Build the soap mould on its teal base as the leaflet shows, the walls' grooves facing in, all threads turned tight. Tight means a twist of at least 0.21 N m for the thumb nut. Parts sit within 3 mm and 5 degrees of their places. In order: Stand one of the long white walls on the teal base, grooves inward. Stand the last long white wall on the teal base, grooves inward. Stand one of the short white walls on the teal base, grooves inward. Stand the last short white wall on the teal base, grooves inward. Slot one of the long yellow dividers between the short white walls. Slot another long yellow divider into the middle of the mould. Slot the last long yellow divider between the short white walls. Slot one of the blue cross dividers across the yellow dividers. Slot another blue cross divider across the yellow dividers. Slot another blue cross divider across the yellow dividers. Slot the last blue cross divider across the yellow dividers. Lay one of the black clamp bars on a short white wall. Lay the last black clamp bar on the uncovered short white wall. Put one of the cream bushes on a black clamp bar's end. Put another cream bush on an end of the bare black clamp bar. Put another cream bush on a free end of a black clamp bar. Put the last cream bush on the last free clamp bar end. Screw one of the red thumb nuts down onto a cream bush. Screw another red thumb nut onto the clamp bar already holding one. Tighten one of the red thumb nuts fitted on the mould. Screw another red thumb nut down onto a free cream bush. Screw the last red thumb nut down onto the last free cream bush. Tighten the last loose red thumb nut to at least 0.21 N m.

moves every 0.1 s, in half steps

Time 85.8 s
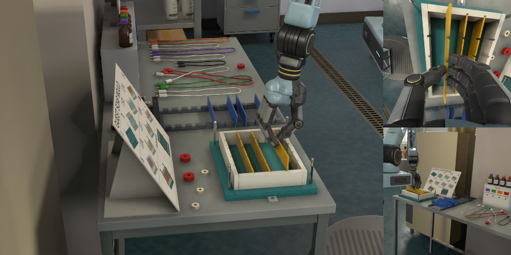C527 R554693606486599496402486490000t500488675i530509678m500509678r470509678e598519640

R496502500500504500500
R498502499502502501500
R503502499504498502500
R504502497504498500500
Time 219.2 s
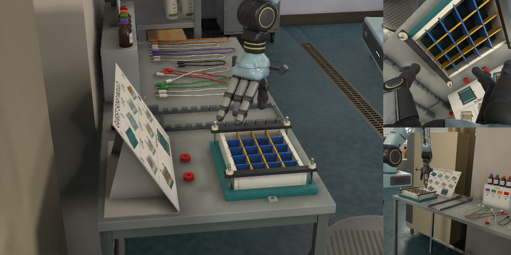C527 R537682625496600493445492417126t500423676i530625657m500572678r470622660e591515666

R389500417500458500500t500506500m500489500
R390504418502456501500t500507499m500489500
R393508421502448501500t500508499m500488500
R400520422502440501500t500508499m500488500
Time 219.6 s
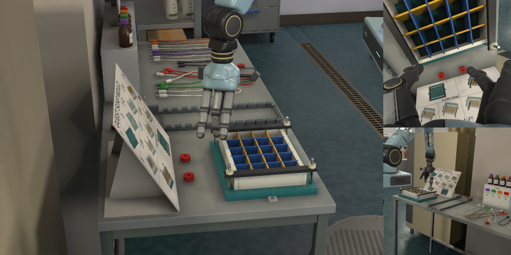C527 R512683607500600494480494402101t500432676i530625657m500557678r470622660e577529663

R403534428499436502500t500508500m500488500
R413554435501436503500t500509500m500489500
R426574446501442503500t500509500m500489500
R445586457501458503500t500510500m500489500
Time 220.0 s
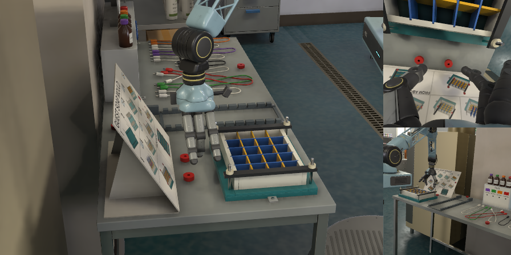C527 R496695595503600496523495403079t500441676i530625657m500543678r470622660e562550659

R466588473499480502500t500510500m500488500
R484572488t500510500m500495500
R495552496t500510500m500495500
R500530500t500511500m500496500
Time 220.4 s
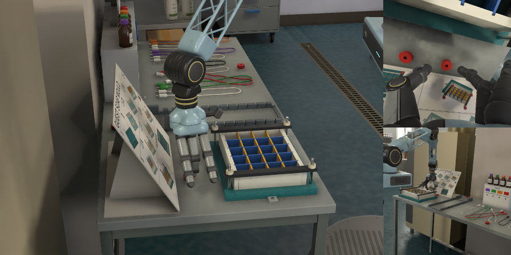C527 R492708592502600496528495404059t500452676i530625657m500535678r470622660e555563656

Rt500511500
R502502501t500512500
Rt500502500i500499501m500495499
Rt500504499i500497503m500491498r500500499
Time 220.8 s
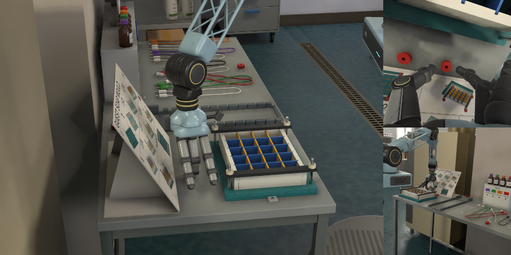C527 R493709592502600495527495404045t500462676i530624657m500530678r470621660e555564655

Rt500502500i500500499m500501500r500503497
Rt500502500i500501499m500502501
Rt500504500m500505501r500503497
Rt500503500r500503497
R500502500
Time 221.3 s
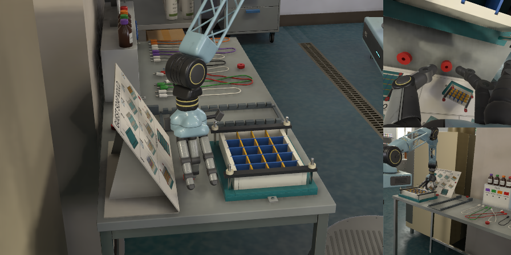C527 R493709592502600495527495404043t500465676i530625657m500531678r470618662e555564655

R497508501r500506494
R497516501499500502500
R497522501
R500522500
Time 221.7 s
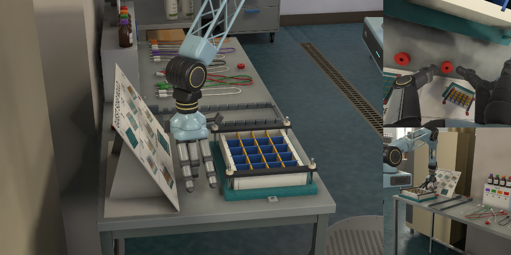C527 R492711592501600495527495404042t500466676i530625657m500531678r470619662e554566655

R500516500
R500510500
hold
hold
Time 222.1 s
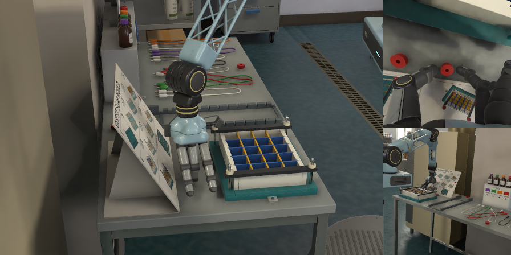C527 R492714592501600495527495404042t500466676i530625657m500531678r470619662e554567654

Rt500501500m500498500
Rt500505500m500495500
Rm500495500
Rt500505500m500495500
Rt500505500m500495500
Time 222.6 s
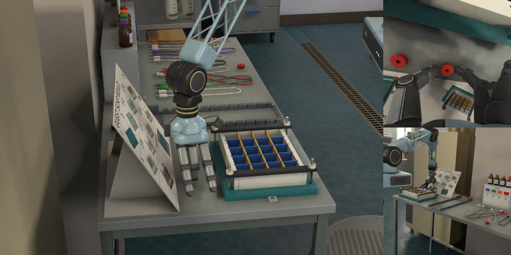C527 R492714592501600495527495404032t500471676i530625657m500526678r470619662e554567654

Rt500505500m500495500
Rt500505500m500495500
Rt500502499i500499501m500495498
Rt500507497i500495504m500487495r500503498
Rt500512496i500493506m500479492r500498501
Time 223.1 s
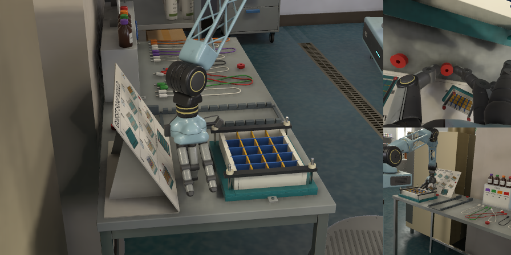C527 R492714592501600495527495404027t500473676i530625657m500524678r470619662e554567654

R500498500t500514495i500493506m500479492r500494504
R500486500t500514495i500492506m500479492r500492506
R500472500i500492506r500492505
R503446499i500492506r500492505
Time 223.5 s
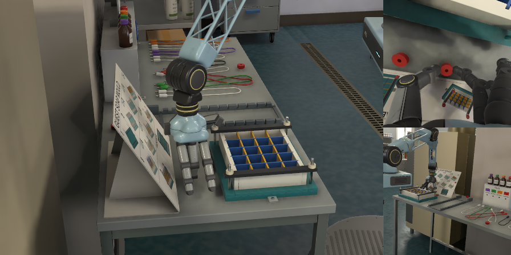C527 R492712592501600495527495404025t500474675i530614666m500522677r470612667e554566655

R506422496500498500500i500492505r500492505
R513396491500490500500i500492505r500492505
R521386483501478498500i500494504r500492505
R531402477501450498500i500493504r500493504
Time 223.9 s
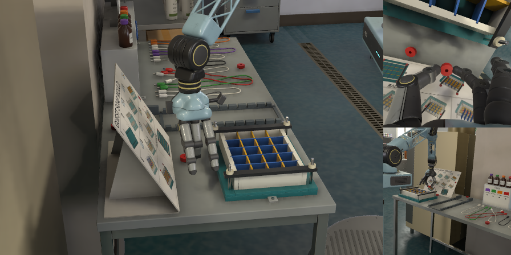C527 R494693590501600495534495406025t500474675i530605672m500522677r470602673e560554658

R535428472501424498500
R536454470501408498500i500498501r500497501
R539468468501404498500i500498501
R549484461501404498500i500498501r500498501
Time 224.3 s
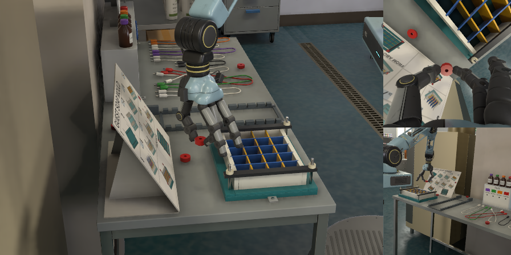C527 R502682584504600497580495440025t500474675i530601674m500522677r470597675e561550661

R558494456500408500500r500498501
R565502451500416500500
R566508449500422500500
R555516457500434500500
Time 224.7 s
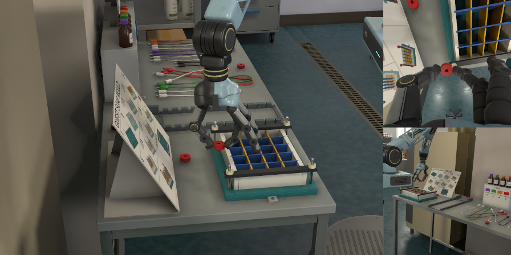C527 R514682575505600500600495496025t500474675i530599675m500522677r470595676e560551660

R540522470500448500500
R524522482500470500500
R513522491500486500500
R504514495500496500500
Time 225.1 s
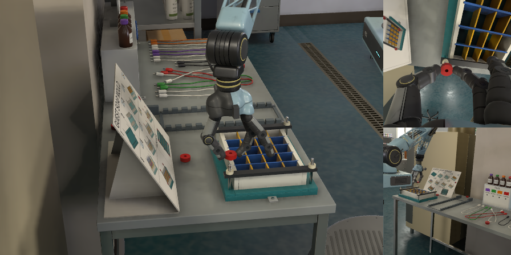C527 R520686570505600501597495522025t500474675i530599675m500522677r470595676e559554657

R502506501
hold
hold
hold
hold
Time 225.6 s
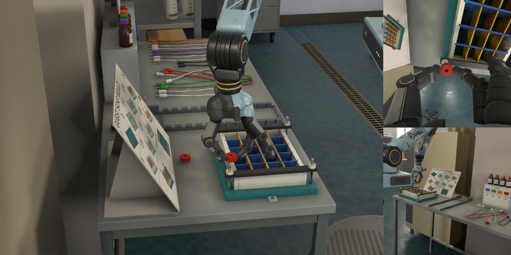C527 R520687570505600501597495522025t500474675i530599675m500522677r470595676e559555657

hold
R500500500500498500500
R497502501
R496504500
R495504502
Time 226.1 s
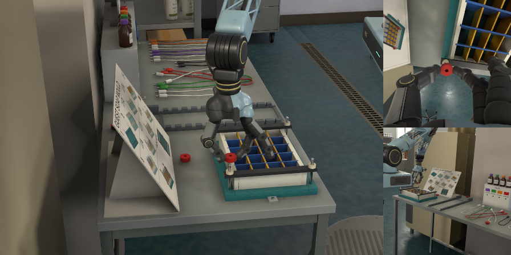C527 R519687570505600501597495523025t500474675i530599675m500522677r470595676e559555657

R497506501
R497508501
R500508500
R500506500
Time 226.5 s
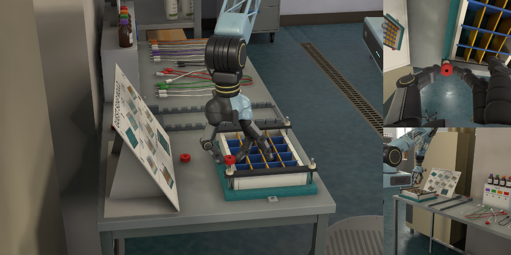C527 R519689570505600501597495523025t500474675i530599675m500522677r470595676e558557656

R500504500
R500504500
R500506500
R500508500
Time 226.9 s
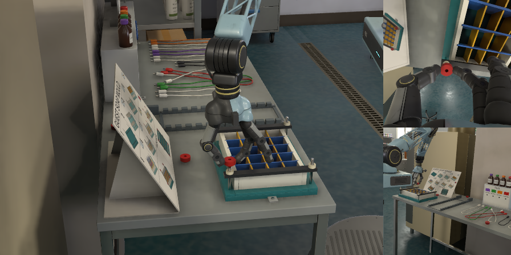C527 R519690570505600501597495523025t500474675i530599675m500522677r470595676e558557656

R500510500
R500510500
R500508500
R502506501
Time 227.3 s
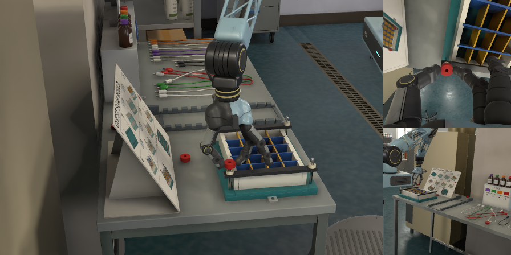C527 R519692570505600501597495523025t500474675i530599675m500522677r470595676e558558656

hold
R499502502
R499500502
hold
hold
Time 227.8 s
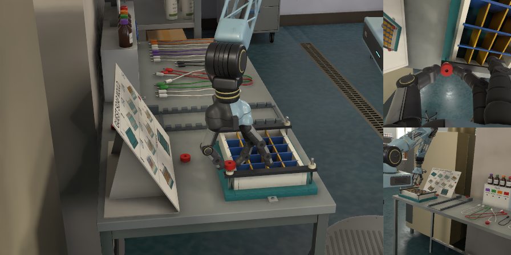C527 R519693570505600501597495523025t500474675i530599675m500522677r470595676e557559656

R499498502500528500500
R500498500500558500500
R500498500500582500500
R500498500500594500500
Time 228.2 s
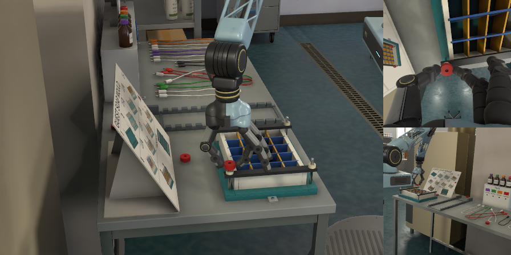C527 R519693570505600499598495483025t500474675i530599675m500522677r470595676e559556653

R499498502500602500500
R499498502500604500500
R499498502500602500500
R500498500500602500500
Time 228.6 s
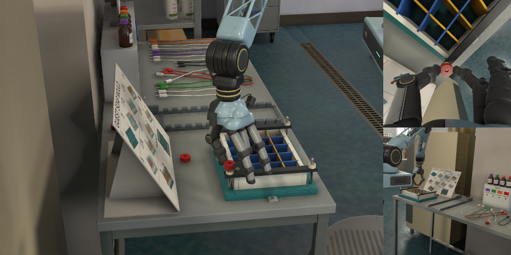C527 R519693570504600496563495422025t500474675i530599675m500522678r470595676e565550648

R500498500500602500500
R499498502500602500500
R499498502500602500500
R499498502500604500500
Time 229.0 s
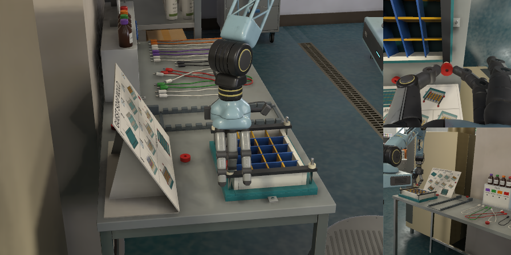C527 R519693570500600495496495400025t500474675i530599675m500522678r470595676e572545640

R499498502500606500500
R499498502500606500500
R499498502500606500500
R499498502502606501500
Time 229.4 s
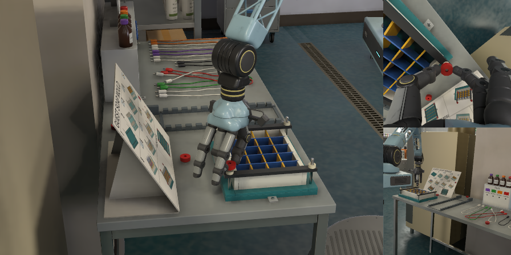C527 R519693570497600496430495429025t500474675i530599675m500522678r470595676e580542630

R499500502502606501500
R501500503502606501500
R501500503500606500500
R501500503500606500500
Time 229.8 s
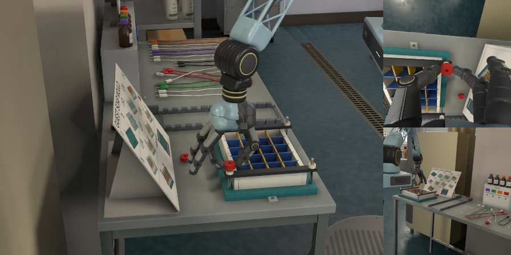C527 R519693570496600499400496496025t500474675i530599675m500522678r470595676e588542619

R500500504500606500500
R501500503502606501500
R501500503502606501500
R501500503502606501500
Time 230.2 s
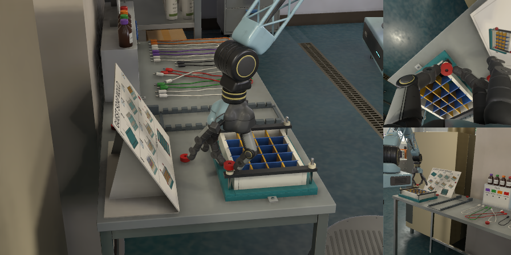C527 R518693570496600503424495564025t500474675i530599675m500522678r470595676e596544609

R501500503500606500500
R502500505501606498500
R503500504501606498500
R503500504500606500500
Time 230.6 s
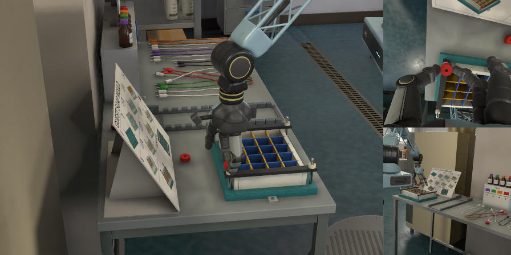C527 R518693570499600505478495598025t500473675i530599675m500521677r470595676e601548601

R503500504502606501500
R503500504500606500500
R502502501501604498500
R501500503501592498500
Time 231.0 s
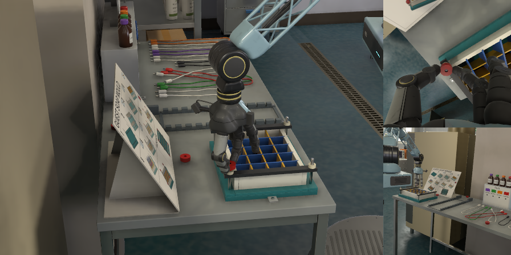C527 R519692570503600504550495587025t500473675i530599675m500521677r470595676e605553595

R502500501503572499500
R502500501500540500500
R502500501500514500500
R501500503500502500500
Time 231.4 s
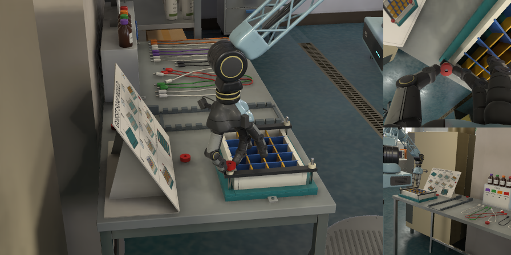C527 R519693570504600503576495565025t500473675i530599675m500521677r470595676e607555592

hold
hold
R501500503500498500500t500508498m500490497
R502500501500496500500t500501500m500499500
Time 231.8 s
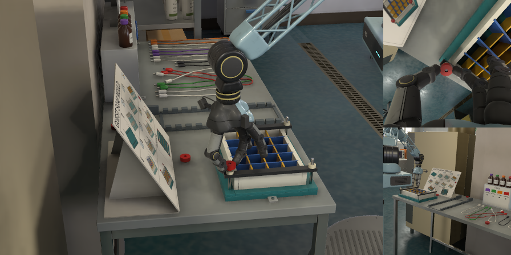C527 R519693570504600503576495565025t500473675i530599675m500521678r470595676e607555592

R502500501500494500500t500499500m500501500
R502500501500490500500
R502500501500470500500t500499500m500501500
R502500501500444500500
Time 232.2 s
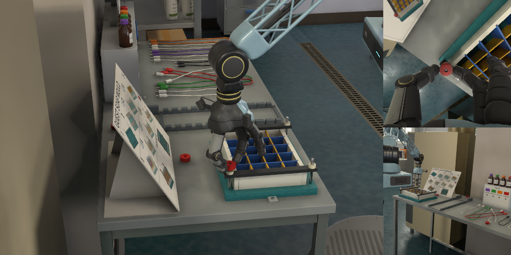C527 R519693570503600504565495576030t500470676i530599675m500523678r470595676e607554593

R500500500500418500500t500498500m500502500
R499500502500402500500t500498499
R499500502500394500500
R499498502500392500500i500505497m500502500r500505497
